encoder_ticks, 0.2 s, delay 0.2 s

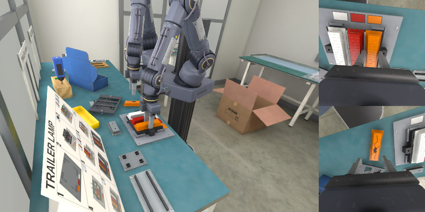R joints -46 43 -19 124 -13 24 71, 328 -41 93, 2 0 -100, 46 89 1, 62. L joints -20 47 -28 110 0 26 -19, 433 206 50, 0 0 -100, 31 95 0, 38. Torso joints 560. Base. Camera 912 661 525, -66 -56 -50, -68 72 10
1523,2541,1837,3459,1904,2323,2851,62,1826,2586,1726,3301,2053,2343,1834,38,560,0,0,2048

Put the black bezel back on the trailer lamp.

1597,2515,1839,3507,1793,2255,2690,62,1809,2562,1716,3303,2047,2368,1840,38,560,0,0,2048
